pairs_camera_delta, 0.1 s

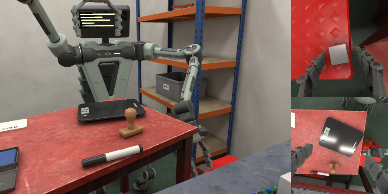R -151 -197 675, 2 96 28, 89 -14 43, 116. L 217 276 795, 27 96 -10, -81 17 -56, 72. Camera 978, -2 -96 -28

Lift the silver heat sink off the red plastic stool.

R: position x=+0 y=+0 z=+0 | L: position x=+0 y=+1 z=-1 rotation rx=-0.1 ry=+0.0 rz=+0.0
